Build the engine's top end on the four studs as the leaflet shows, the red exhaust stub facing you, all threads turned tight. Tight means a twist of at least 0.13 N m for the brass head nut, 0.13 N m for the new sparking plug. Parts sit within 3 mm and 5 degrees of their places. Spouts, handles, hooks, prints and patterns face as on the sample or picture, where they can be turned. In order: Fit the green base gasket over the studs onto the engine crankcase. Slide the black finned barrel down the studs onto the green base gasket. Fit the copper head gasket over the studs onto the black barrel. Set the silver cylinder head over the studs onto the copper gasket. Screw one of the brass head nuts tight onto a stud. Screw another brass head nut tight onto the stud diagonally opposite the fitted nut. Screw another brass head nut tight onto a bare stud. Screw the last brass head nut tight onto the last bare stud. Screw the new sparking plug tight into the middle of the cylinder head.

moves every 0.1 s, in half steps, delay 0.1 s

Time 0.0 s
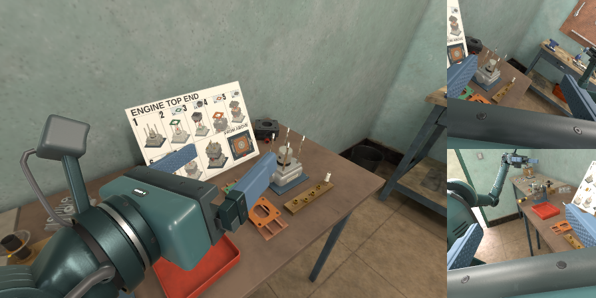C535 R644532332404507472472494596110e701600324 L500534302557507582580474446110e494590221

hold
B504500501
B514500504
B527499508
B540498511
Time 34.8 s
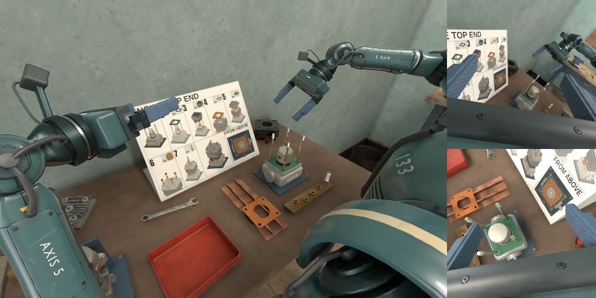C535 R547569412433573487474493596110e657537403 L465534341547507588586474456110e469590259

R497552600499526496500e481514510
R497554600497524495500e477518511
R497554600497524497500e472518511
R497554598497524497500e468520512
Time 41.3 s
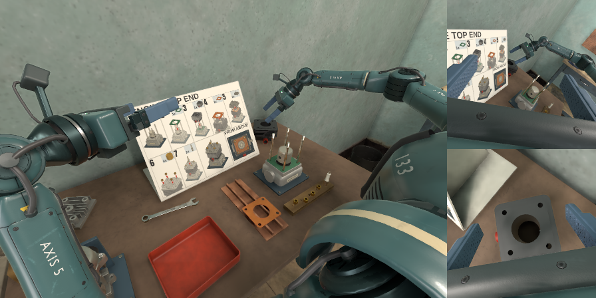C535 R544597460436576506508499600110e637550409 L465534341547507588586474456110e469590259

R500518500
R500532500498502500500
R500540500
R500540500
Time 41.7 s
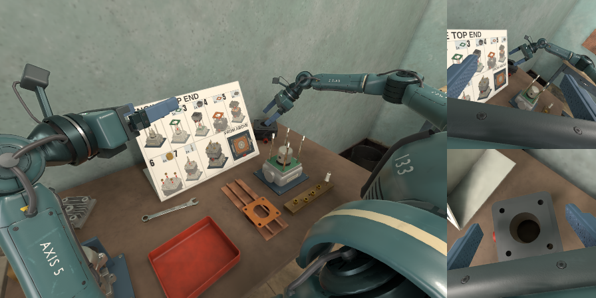C535 R544603460436577506509500600110e636553409 L465534341547507588586474456110e469590259

R500534500
R500530500
R502528500
R502524500
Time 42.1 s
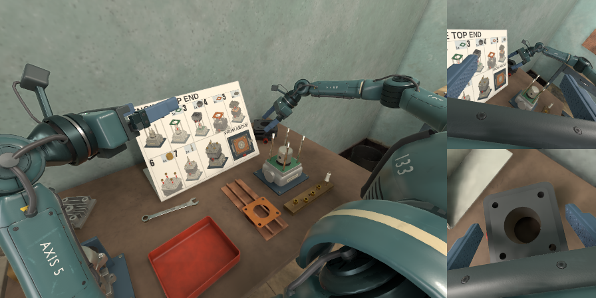C535 R544610460436577506509500600110e636556409 L465534341547507588586474456110e469590259

R500518500
R498512500
hold
hold
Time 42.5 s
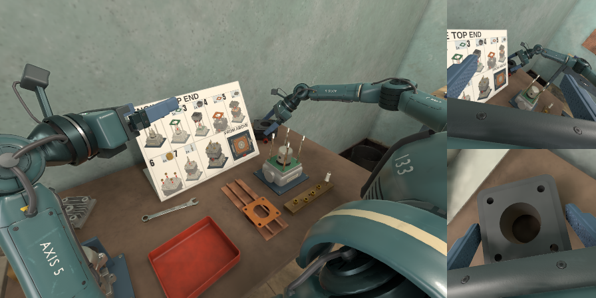C535 R544613460436577506509500600110e635558409 L465534341547507588586474456110e469590259

R502498500500500500476
hold
hold
hold
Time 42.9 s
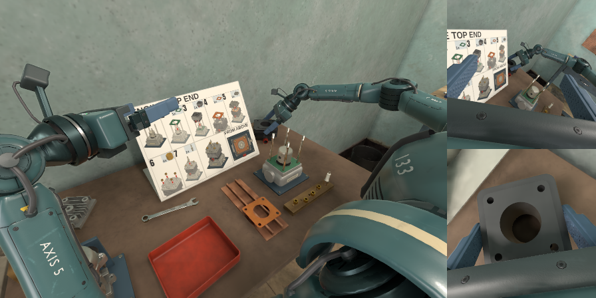C535 R544613460436577506509500600098e635558409 L465534341547507588586474456110e469590259

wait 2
R500490500
R500476500
R498448501502498500500
R496416499501494502500e502458499
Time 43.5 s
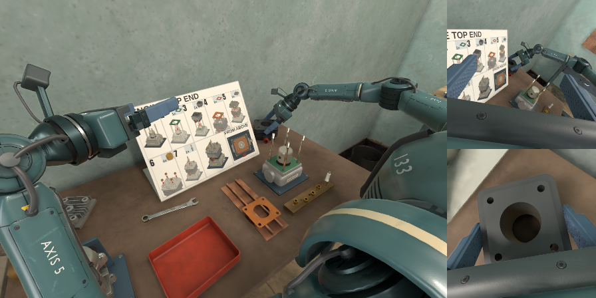C535 R544610460437577506509500600098e636556409 L465534342547507588586474456110e469590259

R500386494501488504500
R503378486501484502500
R503380474501482502500
R502390453500478502500
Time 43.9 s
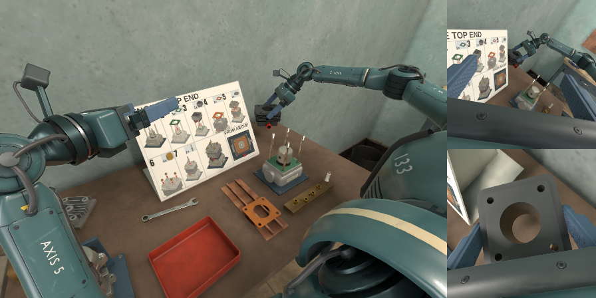C535 R544588457436577499498499600098e636546408 L465534342547507588586474456110e469590259

R501402430500476502500
R504418412501474502500
R506436396501474502500
R510450391500474502500
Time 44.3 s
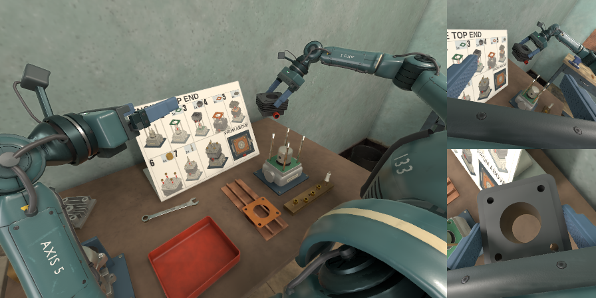C535 R545572440438577488480499598098e643540407 L465534342547507588586474456110e469590259

R509458387500472502500e535482491
R509460387500472502500e527478490
R507460386500474502500
R509460387500476502500
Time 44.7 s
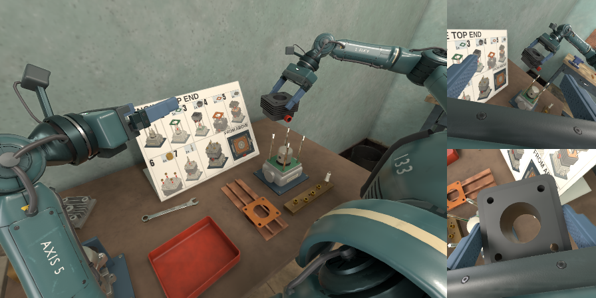C535 R547565416441577476461499592098e649536405 L465534342547507588586474456110e469590259

R509460387500478502500
R509466393498480500500
R506486411498484501500
R505512433500488502500
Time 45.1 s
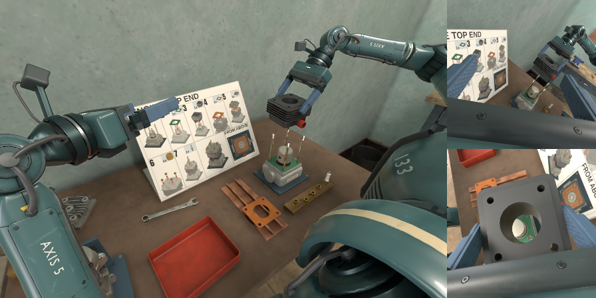C535 R548560394445578468448499586098e651534404 L465534341547507588586474456110e469590259

R505524464500492502500e506506500
R503520488e506504500
R500508500
hold
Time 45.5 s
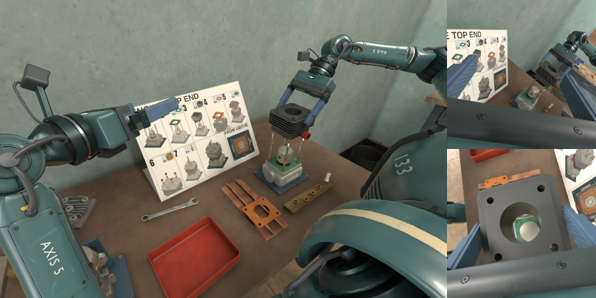C535 R549566390446577466445499584098e652535404 L465534342547507588586474456110e469590259

hold
R502494500
hold
R502498499
R502502499498500501500
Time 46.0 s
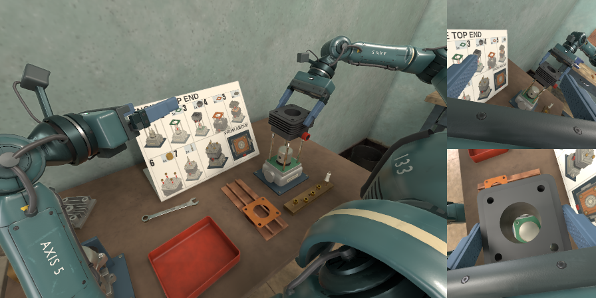C535 R548566390446577466445499584098e652535404 L465534342547507588586474456110e469590259

R502506499
R502506499
R502504499
R502504499
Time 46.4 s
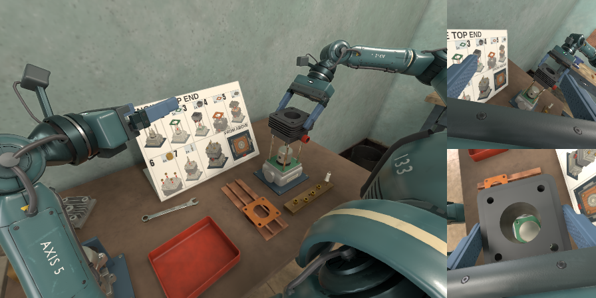C535 R549569390446577466445499584098e653536404 L465534342547507588586474456110e469590259

R502502500
R502500500
hold
hold
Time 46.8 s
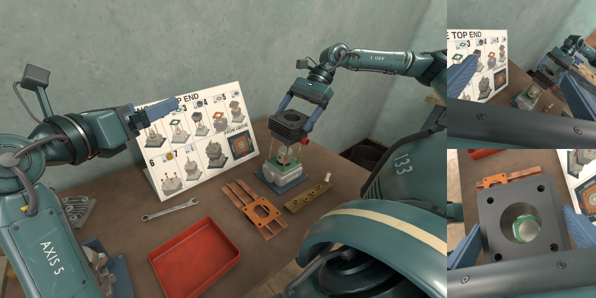C535 R549570390446577466445499584098e653537404 L465534342547507588586474456110e469590259

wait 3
R500492498
hold
hold
R502492499
hold
R502494499
R502504500
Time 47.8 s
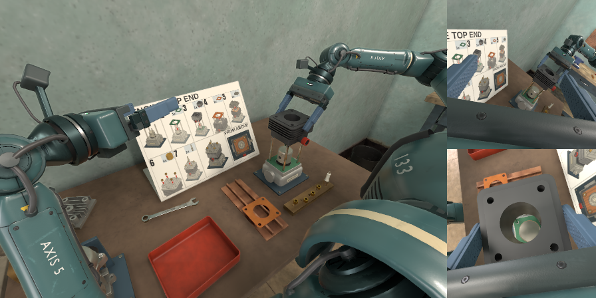C535 R549570389446577466445499584098e653537404 L465534342547507588586474456110e469590259

R502514500
R502526500
R502532499
R502538499
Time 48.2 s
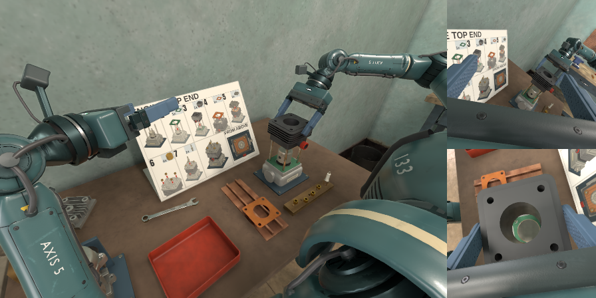C535 R549576390446577466445499584098e653540405 L465534341547507588586474456110e469590259

R502536499
R502538500
R502538500
R502538499e498510501
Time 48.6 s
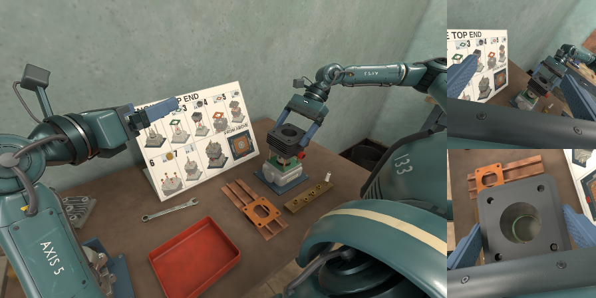C535 R549586390446577466445499584098e653544405 L465534341547507588586474456110e469590259

R502536499e498512501
R502534499e498512501
R502532500e498512501
R502520499
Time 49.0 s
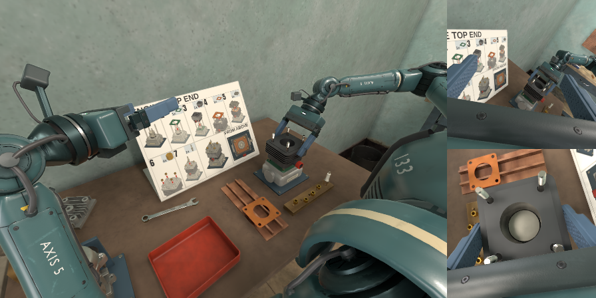C535 R549593390446577466445499584098e653545406 L465534342547507588586474456110e469590259

R500516498500500500510
R500506498500500500509
hold
hold
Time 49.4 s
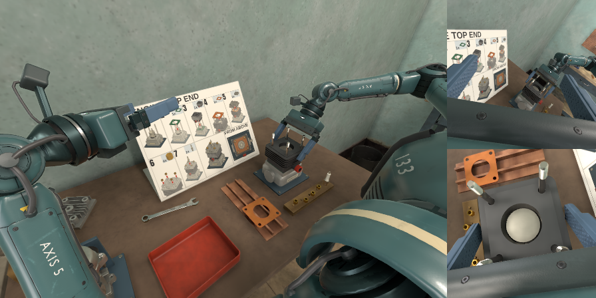C535 R548596389446577466445499584107e653547406 L465534341547507588586474456110e469590259

hold
hold
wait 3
R501502502
hold
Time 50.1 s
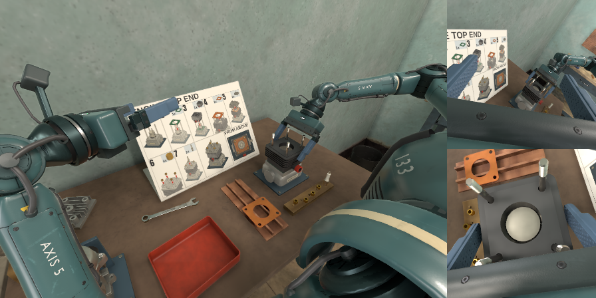C535 R549596390446577465445499584107e653547406 L465534341547507588586474456110e469590259

hold
hold
R500490500 L508508500500502502485
R500474500 L518518503497504503500
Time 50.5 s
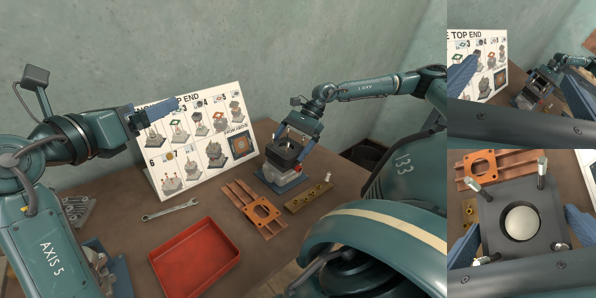C535 R549597390446577465445499584107e653547406 L465534341547507588586474456110e469590259

R500450500500504500500 L534538505492506506500
R505432505500510500500 L548554506489510510500
R524422521500528502500 L564572508486516515500
R546426537499548504500 L574584509483520518500
